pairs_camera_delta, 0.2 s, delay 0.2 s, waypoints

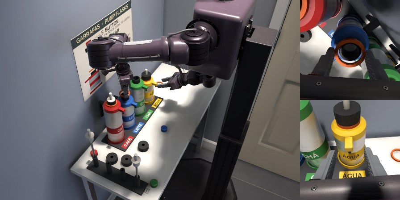R 66 -95 1513, -78 10 61, 45 -60 66, 50. L -127 -42 1347, 0 74 67, -26 -65 72, 54. Base. Camera 1111, 0 -74 -67

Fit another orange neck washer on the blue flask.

R: position x=+0 y=+0 z=+0 rotation rx=-0.1 ry=-0.3 rz=-0.2 | L: position x=+0 y=+22 z=+19 grip=-6 | base forward=+0 left=+1 turn_left=+0.0
